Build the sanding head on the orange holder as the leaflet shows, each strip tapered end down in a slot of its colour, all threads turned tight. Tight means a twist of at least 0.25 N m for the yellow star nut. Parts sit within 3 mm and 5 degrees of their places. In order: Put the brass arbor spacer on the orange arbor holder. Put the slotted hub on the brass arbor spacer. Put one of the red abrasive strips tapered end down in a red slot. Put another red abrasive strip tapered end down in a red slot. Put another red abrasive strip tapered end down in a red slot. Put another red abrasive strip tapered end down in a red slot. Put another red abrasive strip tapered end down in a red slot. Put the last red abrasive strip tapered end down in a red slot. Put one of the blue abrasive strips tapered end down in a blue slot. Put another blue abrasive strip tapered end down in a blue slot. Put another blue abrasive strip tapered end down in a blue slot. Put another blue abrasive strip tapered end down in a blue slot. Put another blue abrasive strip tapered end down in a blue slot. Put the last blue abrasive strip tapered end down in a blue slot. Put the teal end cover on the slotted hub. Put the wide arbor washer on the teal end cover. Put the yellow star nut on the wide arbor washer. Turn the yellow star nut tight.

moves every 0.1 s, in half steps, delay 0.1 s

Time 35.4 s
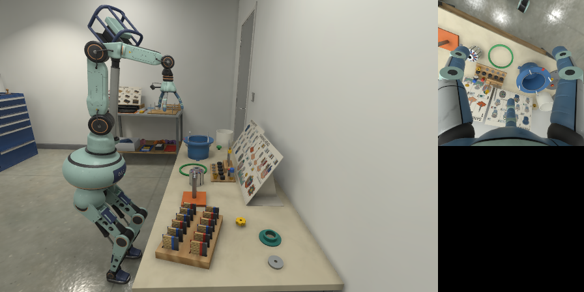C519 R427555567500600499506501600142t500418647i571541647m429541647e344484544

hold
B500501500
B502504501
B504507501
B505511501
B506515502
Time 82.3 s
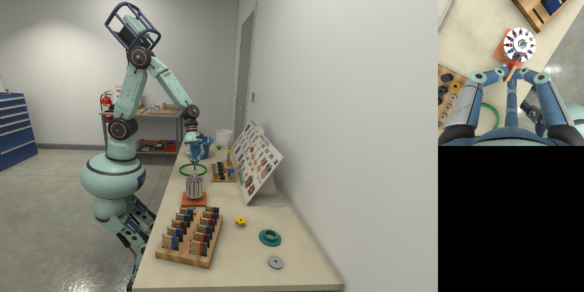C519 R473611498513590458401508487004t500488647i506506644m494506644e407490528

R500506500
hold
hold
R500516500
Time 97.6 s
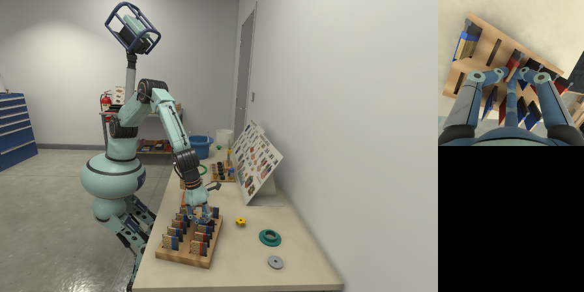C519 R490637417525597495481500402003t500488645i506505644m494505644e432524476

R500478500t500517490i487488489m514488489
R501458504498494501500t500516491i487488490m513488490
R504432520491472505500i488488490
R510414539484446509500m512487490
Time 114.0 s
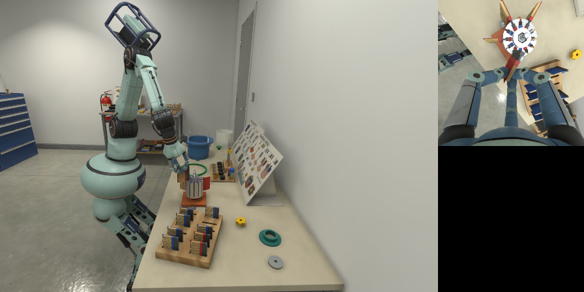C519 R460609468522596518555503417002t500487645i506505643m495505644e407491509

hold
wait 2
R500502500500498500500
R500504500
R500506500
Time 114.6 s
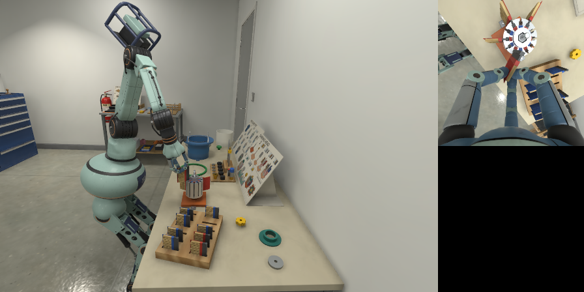C519 R460609468522596518555503417002t500487645i506505643m495505644e406491509

R500508500
R500510500
R500510500
R500506500
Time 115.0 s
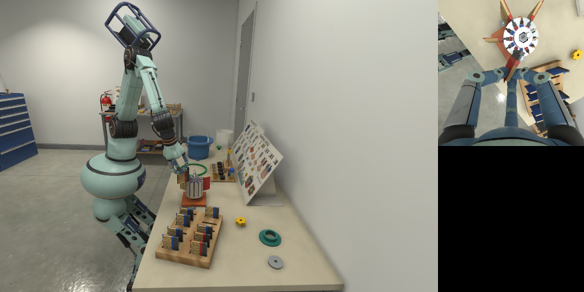C519 R460611468522596518556503417002t500487645i506505643m495505644e407492508

hold
hold
R500516500500498500500
R502532499
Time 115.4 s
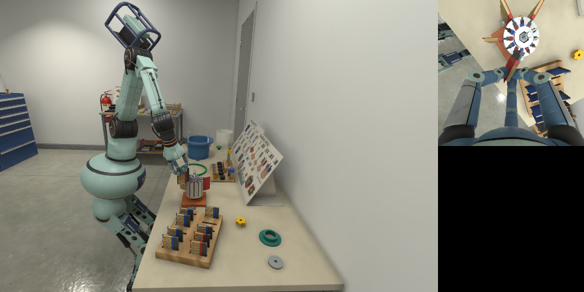C519 R460612468522596518556503417002t500487645i506505643m495505644e408492508

R502544499500498500500
R499548498
R499548498
R500544500t500513493i486491490m514490489
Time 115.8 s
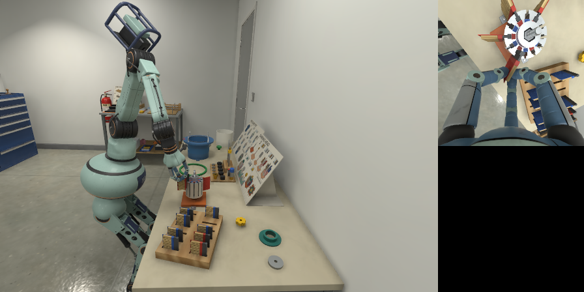C519 R460622468522596519557503418002t500487645i506505643m495505644e413496502

R500532500t500505498i495497497m505496497
R500522500t500499500i501500500m499500500
R500512500t500497500i503502500m497502500
hold
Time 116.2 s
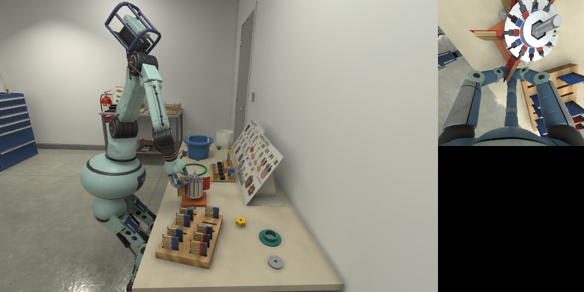C519 R460628468522596519557503418004t500486646i507505644m494505644e416498499

hold
hold
R500480500
R500460500t500495500i505503501m493504501
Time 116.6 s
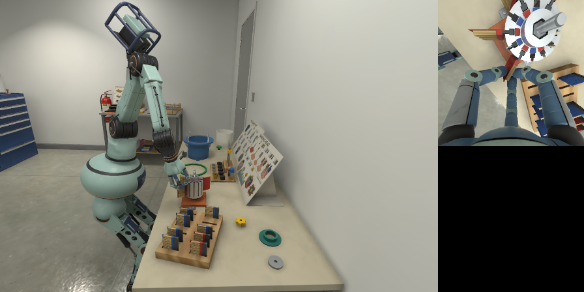C519 R460629468522596518557503418009t500484645i509507643m492507644e416499499

R500454497t500494501i508504502m491504502
R502460490500504500500i509504502m490504502
R510474470501510502500t500497501i507503502m493502502
R519490446500518503500
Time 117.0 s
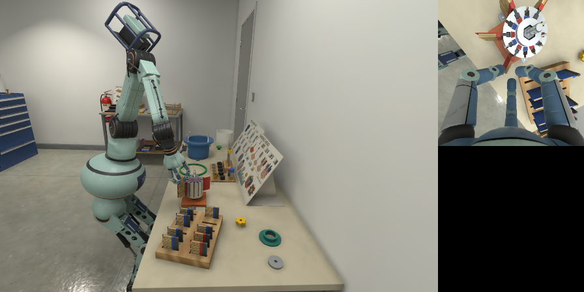C519 R460619466522596518555502417024t500478646i516510645m484510645e412495503

R531504420498526504500
R539510399497534503500
R541514386497538503500i501500501
R542518384497538503500
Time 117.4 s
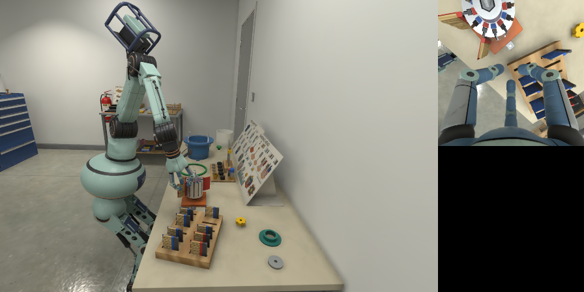C519 R466620450523597513539503408029t500477646i519511646m481511646e416500495

R543520385497538500500
R544520384496540498500
R544520384496540498500m499501500
R540520388496538498500
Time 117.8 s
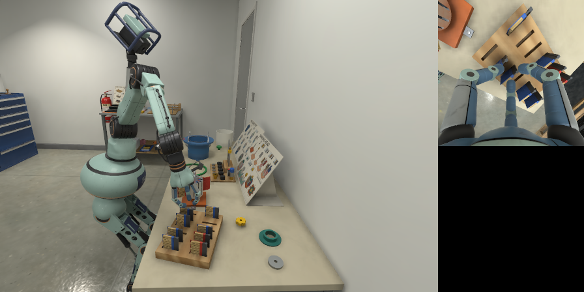C519 R476624424524597505511502401029t500477646i520511647m481511646e423512481

R535520400496534498500
R532520418497528497500
R522522446497518497500
R512524471497510497500
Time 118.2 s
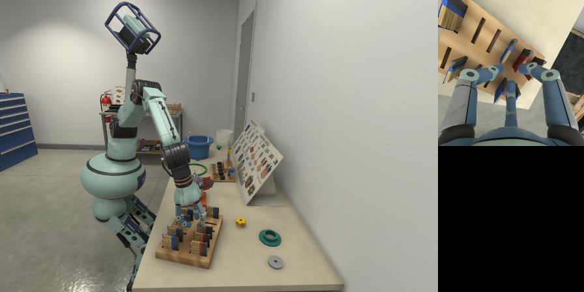C519 R484628402525597497486501401030t500477646i520511647m480512646e427527469

R505514488
R502504496499502498500
hold
hold
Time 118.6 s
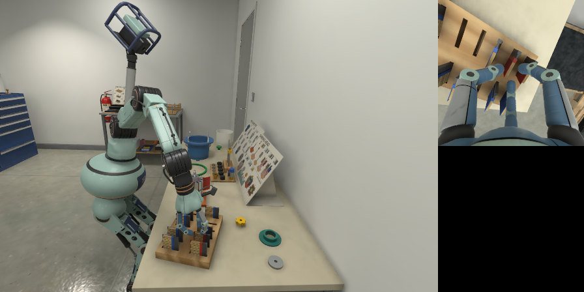C519 R486631398526597495481500402030t500477646i520511647m480512646e428531467

R500514500
R502528499t500506500i494497500m505497500
R502530499t500505499i496498498m503498499
R502524499t500511495i485491492m514492493
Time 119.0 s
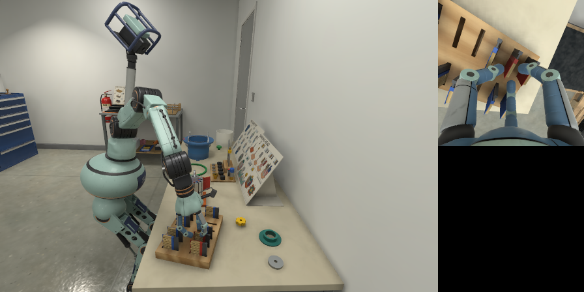C519 R486634398526597495481500402029t500478646i519511647m481512646e429532466

R500514500t500504500i496497500m504497500
R500506500i499499502m501499502
Rt500494503i507504504m498501504
Rm502499501
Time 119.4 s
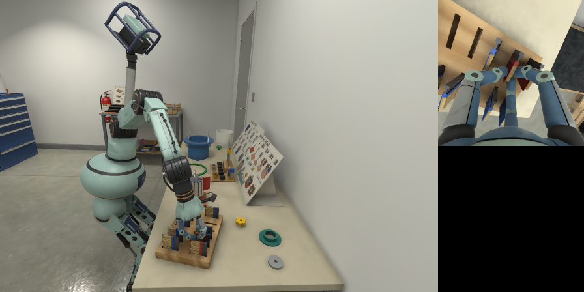C519 R486638398526597495481500402013t500485646i512507645m488507645e429534465

Rt500506498i492495496m508495496
Rt500519491i477487486m520488486
Rt500505500i496498500m501499500
Rt500502499i502500501m500498500
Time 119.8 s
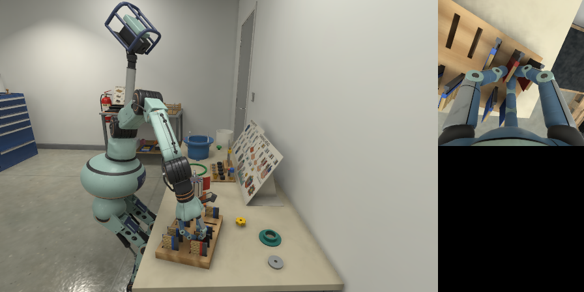C519 R486638398526597495481500402005t500486645i508505644m493505644e429534465

Rt500512494i492493495m511491493
Rt500522486i480486483m523484481
Rt500521487m521485482
Rt500520489i482487486m519486485
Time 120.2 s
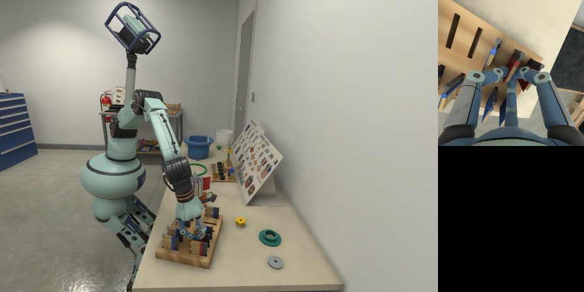C519 R486638398526597495481500402002t500487645i506505643m495505643e429534465

Rt500519490i482488486m517486486
hold
R500496500t500518490i482489487m516486487
R500480500t500517490i483489487m515487487
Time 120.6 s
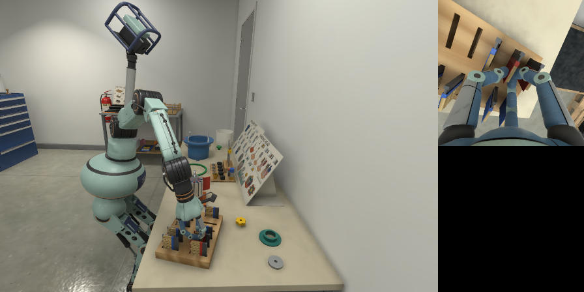C519 R486638398526597495481500402002t500487645i506505643m495505644e429534465

R500458503498500501500i484490488m515487488
R499428508497492503500t500516491i485490489m516489488
R502406517497480505500
R505410539494458511500t500515492i486490490m515489489
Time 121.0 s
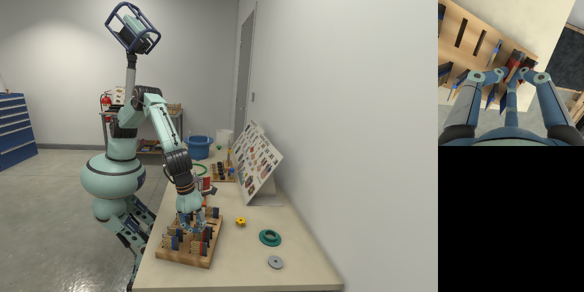C519 R486629399525597495483499401002t500487645i506505643m495505644e428529468

R507426563489434515500
R509448580487414519500
R510468590490402522500i486491490m514490489
R509476596493396522500t500514492
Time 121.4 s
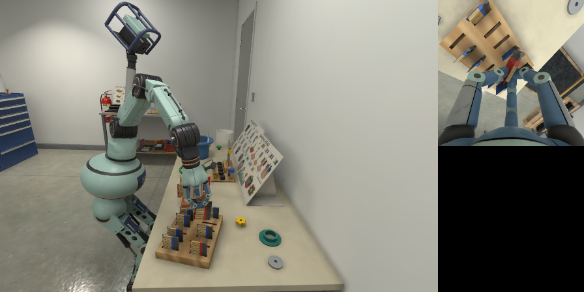C519 R487612411517598497529492405003t500487646i506505644m495505644e427519478

R508478594494394521500
R510480593500396518500m514490490
R510480593504396520500
R511478594509394519500
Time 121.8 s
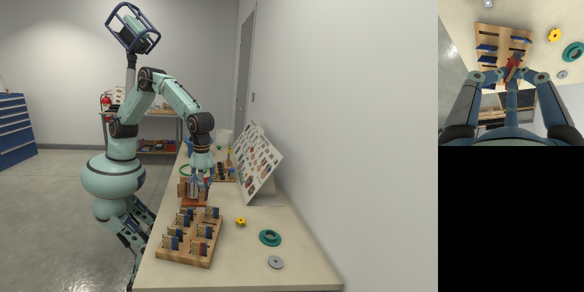C519 R488607431503600500589498454003t500487645i506505644m495505644e429512489

R510480593512396516500
R508480594516396515500
R510480593519398515500
R510482587522406513500
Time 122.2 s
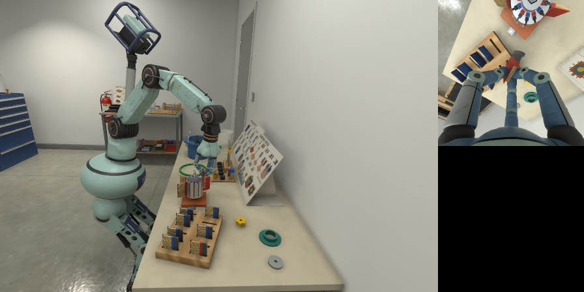C519 R490602452488599504594510532003t500487645i506505644m495505644e431510498

R509488577522416510500
R506500561519432507500
R504512544515452505500
R502528527510470505500
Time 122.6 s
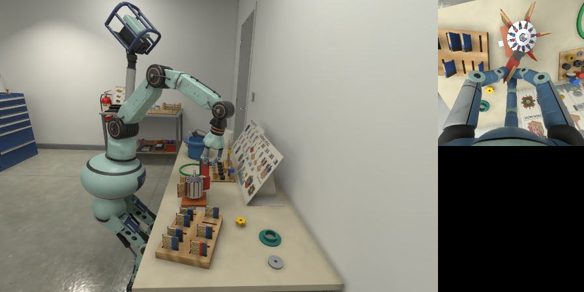C519 R491600469476597507555507583003t500487645i506505644m495505644e434510504

R502538511505486503500
R501538504503496500500
R500532500
R500518500
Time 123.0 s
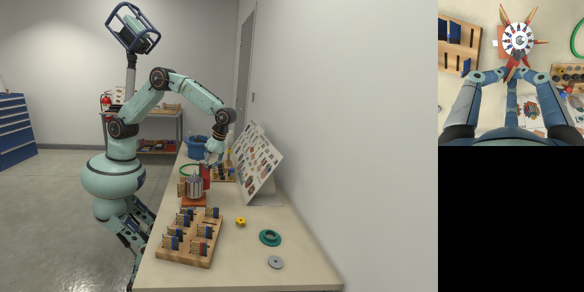C519 R492607473473596508542504590003t500487645i506505644m495505644e437512504

R500506500
hold
hold
R502500493
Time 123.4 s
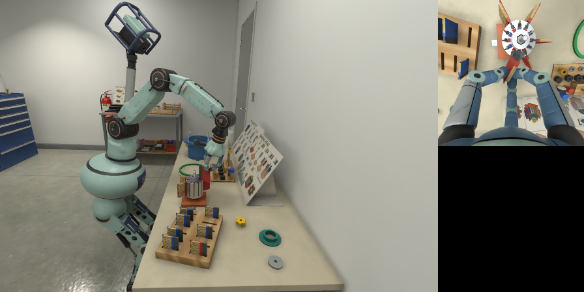C519 R492609473473596509543504590003t500487645i506505644m495505644e438513504

R504502489500502500500
hold
hold
hold
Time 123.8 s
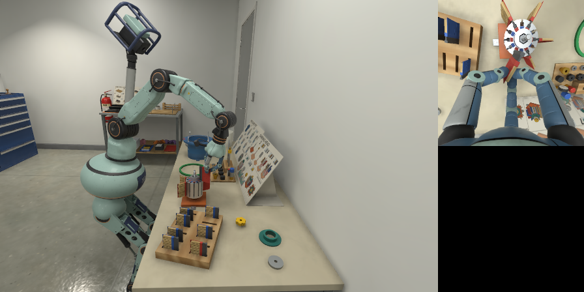C519 R492609471473596509543504590003t500487645i506505644m495505644e438514503

hold
R500502500500502500500
R500504500500504500500
R500506500
R500510500
